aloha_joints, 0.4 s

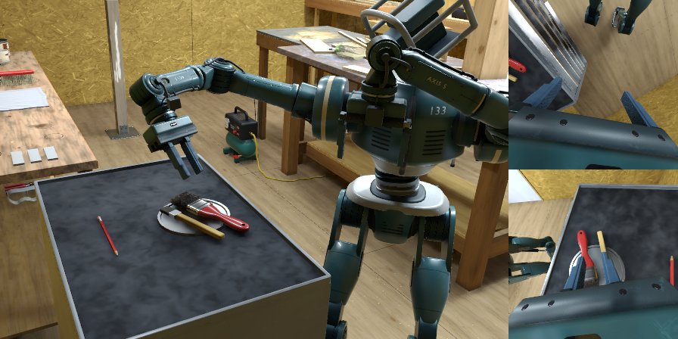R joints -29 107 30 74 -36 82 -76, 462 -450 124, 26 62 -74, 92 -38 1, 29. L joints 109 -3 -70 70 102 -114 79, 410 -72 195, 0 0 -100, 0 100 0, 110. Torso joints 359. Camera 1396 -26 584, -88 -26 -41, -30 95 2
[1.895, -0.058, -1.219, 1.223, 1.784, -1.982, 1.385, 1.00, -0.505, 1.860, 0.529, 1.297, -0.624, 1.438, -1.326, 0.26, 0.359]

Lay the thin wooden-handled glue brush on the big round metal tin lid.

[1.896, -0.058, -1.219, 1.223, 1.784, -1.982, 1.385, 1.00, -0.350, 1.809, 0.523, 1.384, -0.690, 1.503, -1.203, 0.27, 0.359]
